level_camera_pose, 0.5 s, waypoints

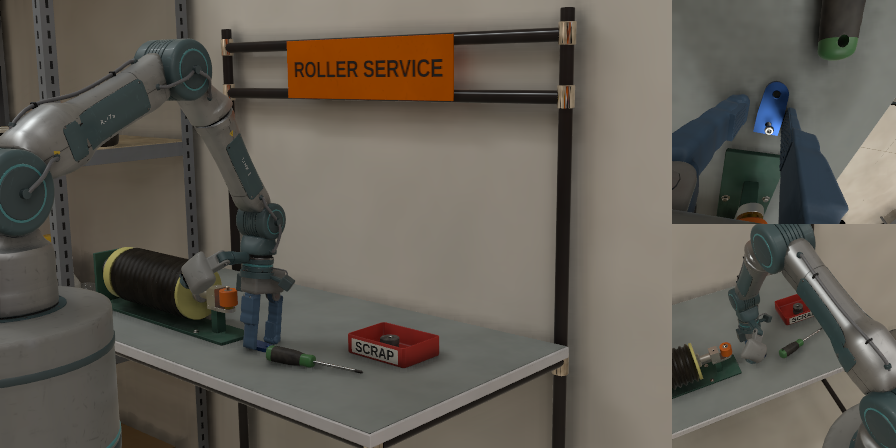R -182 557 1771, -10 99 -10, -69 -14 -71, 43. Base. Camera 573, 0 18 98, 100 2 0
R454639693490599490431486429043 B500500500

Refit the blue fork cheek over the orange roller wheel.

R454640692491599490431486429028 B501500500
